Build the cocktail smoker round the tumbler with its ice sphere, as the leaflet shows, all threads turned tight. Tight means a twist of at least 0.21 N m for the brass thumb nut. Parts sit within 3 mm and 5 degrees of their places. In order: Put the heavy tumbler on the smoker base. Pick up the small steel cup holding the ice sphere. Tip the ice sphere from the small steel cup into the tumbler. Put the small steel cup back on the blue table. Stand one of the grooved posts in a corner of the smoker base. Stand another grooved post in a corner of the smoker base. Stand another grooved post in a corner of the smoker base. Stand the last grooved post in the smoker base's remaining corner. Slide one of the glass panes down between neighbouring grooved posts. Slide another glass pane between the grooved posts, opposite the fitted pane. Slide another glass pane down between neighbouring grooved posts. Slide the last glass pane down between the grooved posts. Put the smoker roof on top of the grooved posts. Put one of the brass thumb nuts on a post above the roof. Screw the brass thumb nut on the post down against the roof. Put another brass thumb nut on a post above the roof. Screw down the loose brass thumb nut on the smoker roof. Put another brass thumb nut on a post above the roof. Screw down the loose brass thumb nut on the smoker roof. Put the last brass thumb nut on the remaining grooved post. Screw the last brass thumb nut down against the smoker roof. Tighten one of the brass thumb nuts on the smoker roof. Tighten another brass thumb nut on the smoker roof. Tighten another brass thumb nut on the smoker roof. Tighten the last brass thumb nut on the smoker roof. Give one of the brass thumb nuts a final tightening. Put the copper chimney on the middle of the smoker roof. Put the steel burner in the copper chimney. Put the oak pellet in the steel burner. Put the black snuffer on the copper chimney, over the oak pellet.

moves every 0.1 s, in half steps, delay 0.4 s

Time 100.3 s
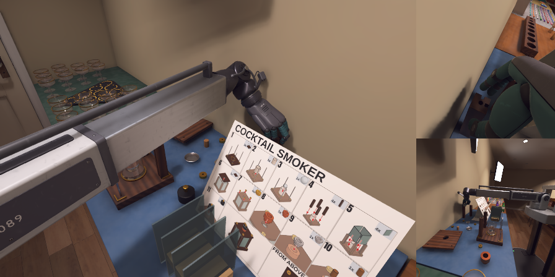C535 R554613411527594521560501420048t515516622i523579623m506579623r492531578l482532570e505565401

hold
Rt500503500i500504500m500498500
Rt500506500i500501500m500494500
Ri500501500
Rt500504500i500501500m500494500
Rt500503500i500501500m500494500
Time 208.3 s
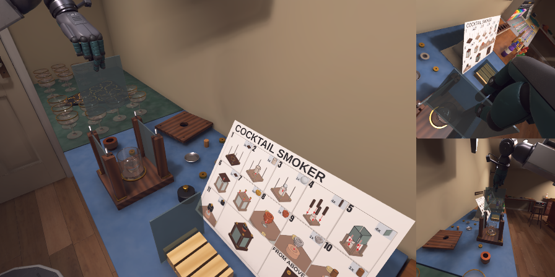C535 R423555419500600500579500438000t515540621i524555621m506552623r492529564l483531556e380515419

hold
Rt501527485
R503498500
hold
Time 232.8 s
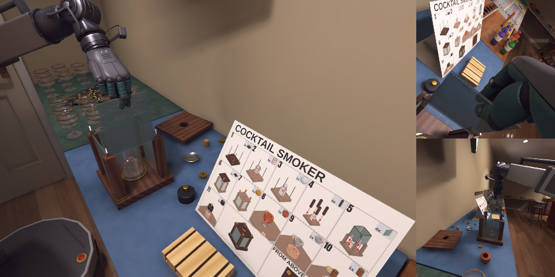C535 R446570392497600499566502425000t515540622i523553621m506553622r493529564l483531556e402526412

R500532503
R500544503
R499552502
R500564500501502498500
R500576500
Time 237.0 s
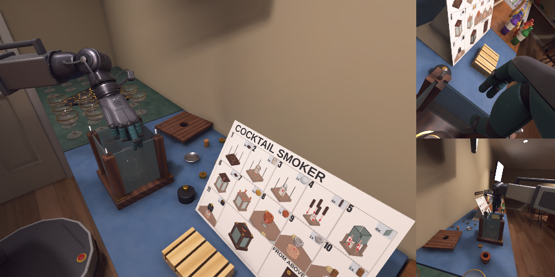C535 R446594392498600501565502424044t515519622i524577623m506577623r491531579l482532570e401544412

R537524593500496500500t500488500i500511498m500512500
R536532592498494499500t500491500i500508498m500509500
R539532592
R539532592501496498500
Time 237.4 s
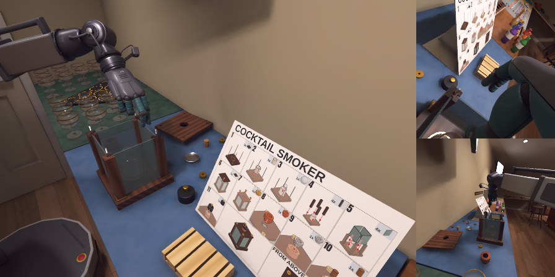C535 R452585407498600501567502426072t515504622i524591623m506591623r491531579l482532570e408539426

R537532590501494498500
R537532590501494498500i500501500
R537532593500494500500
R537530591500496500500
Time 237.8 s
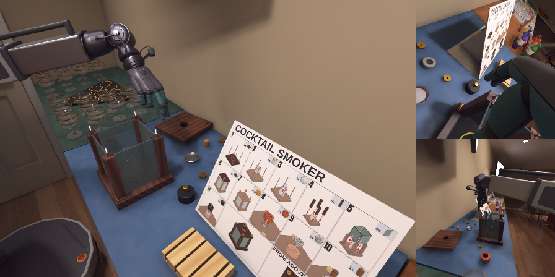C535 R460592427498600500569501428092t515493622i524600620m506602623r491531579l482532570e415545442

R537532591501496498500
R537534591501494498500
R535536589501494498500
R533548582501496498500
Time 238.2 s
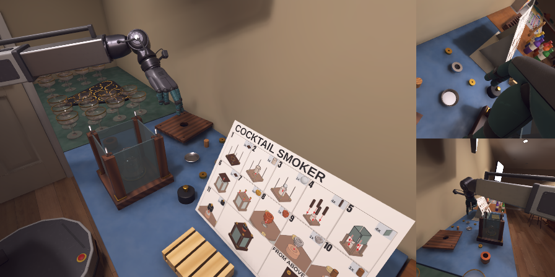C535 R468599446499600500572501431093t515493622i524601620m506602623r491531579l482532570e423550459

R532562574498496499500
R525572559498496499500
R517578540
R509574524
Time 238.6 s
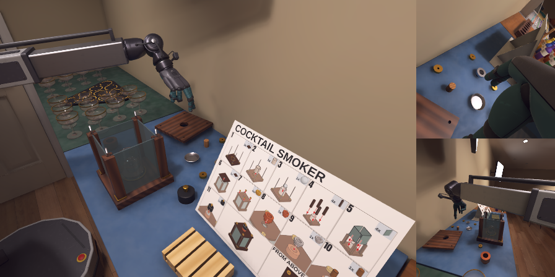C535 R476607466499600500575501433093t515493622i524601620m506602623r491531579l482532570e430558475

R503562512
R502540504
R500518500
hold
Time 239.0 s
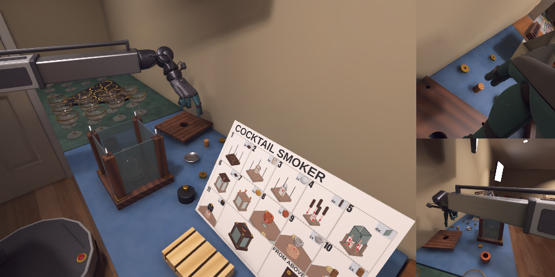C535 R481623477500600499576500435093t515493622i524601620m506602623r491531579l482532570e434572483

hold
hold
hold
hold
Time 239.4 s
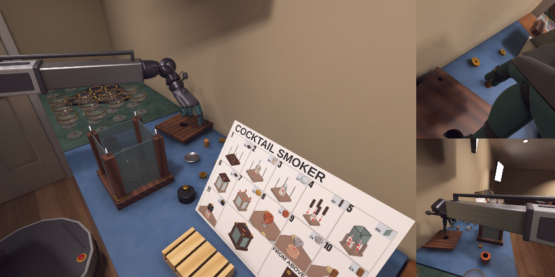C535 R481631478500600499576500435093t515493622i524601620m506602623r491531579l482532570e435577484

R501500498
hold
R500500500
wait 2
R502516501
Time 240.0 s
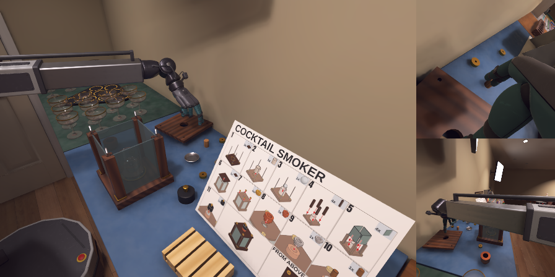C535 R481630477500600500576500435093t515493622i524601620m506602623r491531579l482532570e435577483

R502534501
R502544501
R500546500
R500540500
R500528500
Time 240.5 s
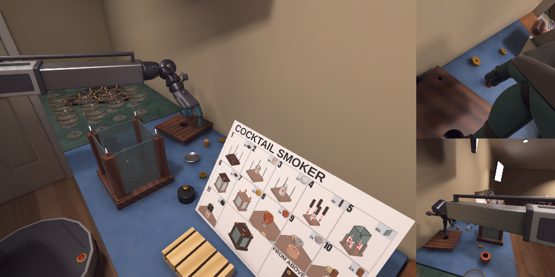C535 R482634477500600500576500435093t515493622i524601620m506602623r491531579l482532570e435580484

R499516502
hold
hold
R502498501
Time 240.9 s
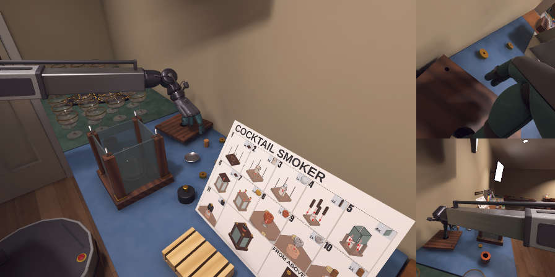C535 R482642477500600499576500435093t515493622i524601620m506602623r491531579l482532570e435588483

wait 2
Rt500502500i500497501m500497500
Rt500503500i500496502m500496500
Rt500503500m500496500
Rt500503499i500495501m500496499
Rt500503500i500495501m500496500
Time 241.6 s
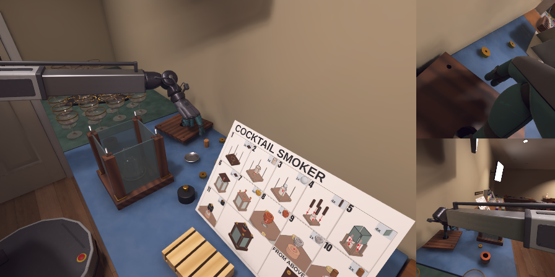C535 R482643477500600500576500435093t515493622i524601620m506602623r491531579l482532570e435588484

Rt500504500m500495500
Rt500505500m500494500
Ri500495501m500495500
Rt500504500i500492501m500495500
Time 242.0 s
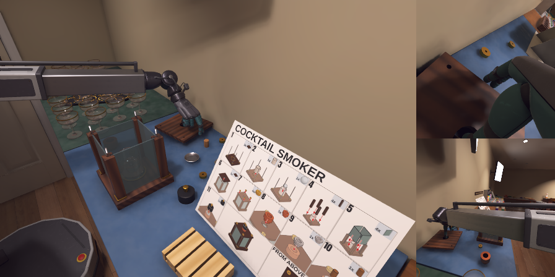C535 R482643477500600500576500435083t515498622i524594622m506596623r491531579l482532570e435588484

Rt500504500m500501500
Rt499500500i500497500m500499500
Rt500512500i499493501m500494500r500499497l500500499
Rt501524498i499487501m500487499r500499496l501499497
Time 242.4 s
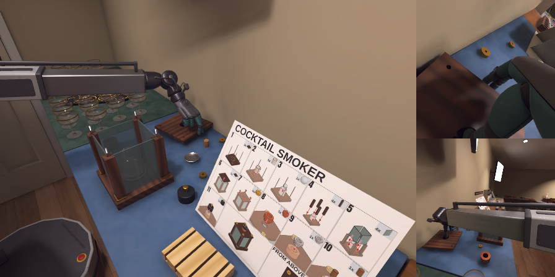C535 R482643477500600500576500435073t515502622i524590622m506591623r491531579l482532570e435588484

Rt502533496i498482501m500484498l502499496
R500488500r500499496l502499496
R500466500t502533496i499480500m499484498r500499496l502499496
R499440502t502533495r500499496l501499496
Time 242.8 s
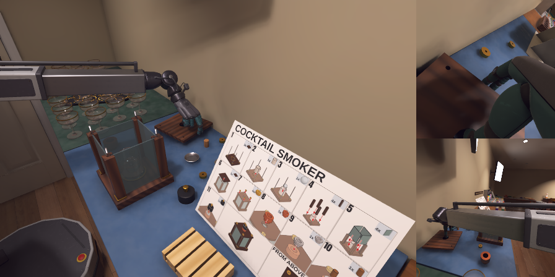C535 R482643477500600500576500435070t515504622i524589623m506589623r491531577l482532569e435588484

R497418500r500499496l501499496
R500404500i498482500r500499496
R500396500
R498394499t503533495m500485498r500499496l500500498
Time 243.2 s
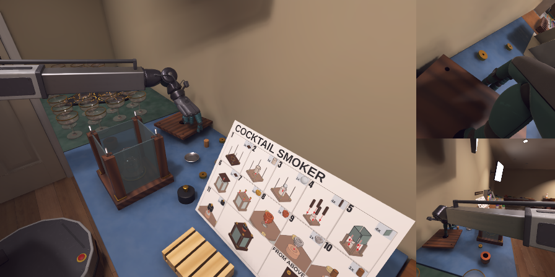C535 R482636477500600499576499435069t515503622i524587623m506587623r492530573l484530564e435582484

R494394495
R486398485r500499496
R474404471502502501500t502533495r500500496l500501499
R461416455502504501500
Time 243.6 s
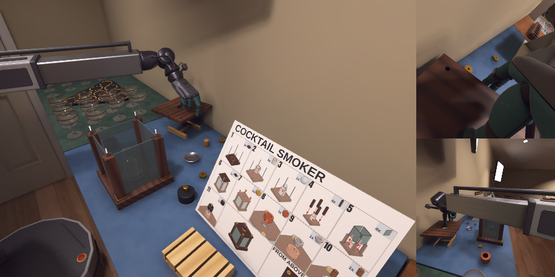C535 R482615477500600499576499435069t515504623i523587623m506588623r492529570l484529560e434563483

R449436441500504500500
R440458430500506500500t501533495r500500497l500501499
R437476425500506503500
R433486422500506503500
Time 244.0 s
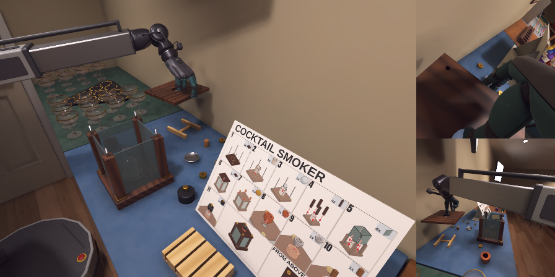C535 R476594471500600500575500434069t516504623i523587623m506587623r492528567l483530558e429545478

R433492419499508502500
R432494421499506502500
R432494421499506502500
R433494422502506501500
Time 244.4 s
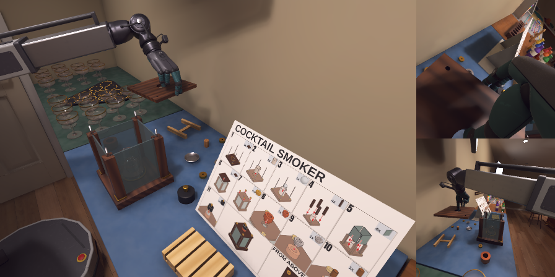C535 R463588454500600500572500431069t515504623i523587623m506587623r492528565l483531556e416540463

R435494421502508501500
R433494419499508502500
R433494422499506502500
R435494423499506502500
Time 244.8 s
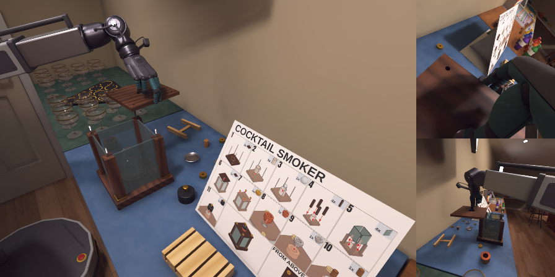C535 R448586437501600500569500427069t515504623i523587623m506587623r492528565l483531556e401540449

R433492422499506502500
R435492423500506503500
R440494430500506503500
R454504448
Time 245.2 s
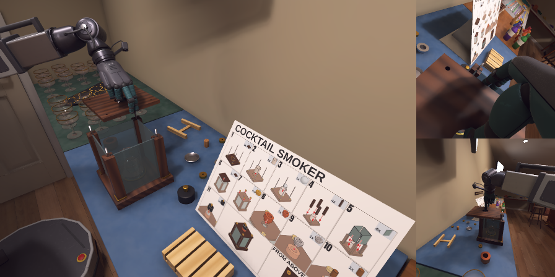C535 R433585419501600500565499424069t515504623i523587623m506587623r492528565l483531556e387540434

R471518468499504502500
R488520486
R498512496
hold
